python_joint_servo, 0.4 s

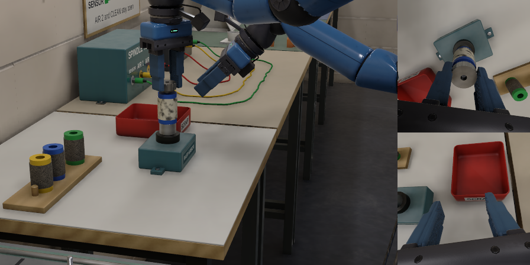R joints 31 -11 124 21 -71 152, 476 -366 125, 72 -4 -69, -5 -100 0, 62. L joints -43 53 47 0 -101 -4, 542 -214 167, 0 0 -100, 73 68 0, 35. Torso joints 711. Camera 410 1070 490, 5 -95 -32, -100 -5 0
right.servo_j([0.545, -0.193, 2.156, 0.373, -1.238, 2.653])
right.gripper.move(0.062)
left.servo_j([-0.748, 0.930, 0.828, 0.002, -1.760, -0.071])
left.gripper.move(0.035)
torso.move(0.711)

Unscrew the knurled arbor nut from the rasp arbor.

right.servo_j([0.546, -0.192, 2.155, 0.375, -1.239, 2.652])
left.servo_j([-0.750, 0.931, 0.826, 0.002, -1.758, 0.831])
left.gripper.move(0.023)
